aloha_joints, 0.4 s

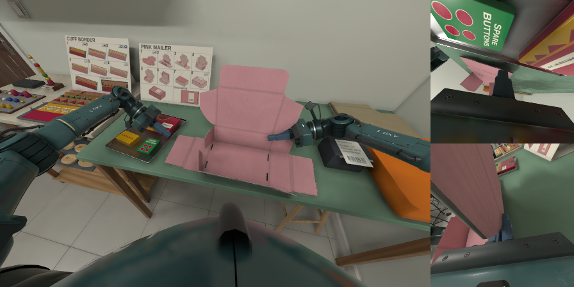R joints 73 53 -91 79 -25 55 -84, 527 -164 83, 8 92 -39, 98 -15 -16, 3. L joints 66 44 -66 57 -63 87 -93, 545 249 48, -11 -70 -71, 99 -17 2, 0. Torso joints 331. Base. Head 5 46. Camera 109 7 460, 69 6 -72, 9 -100 0
[1.156, 0.763, -1.149, 1.000, -1.097, 1.510, -1.615, 0.00, 1.281, 0.928, -1.582, 1.371, -0.431, 0.968, -1.461, 0.02, 0.331, 0.000, 0.000, 0.000, 0.091, 0.800]

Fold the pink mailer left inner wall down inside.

[1.138, 0.750, -1.154, 0.986, -1.105, 1.491, -1.630, 0.00, 1.301, 1.087, -1.533, 1.664, -0.529, 0.775, -1.551, 0.00, 0.331, 0.000, 0.000, 0.000, 0.091, 0.799]
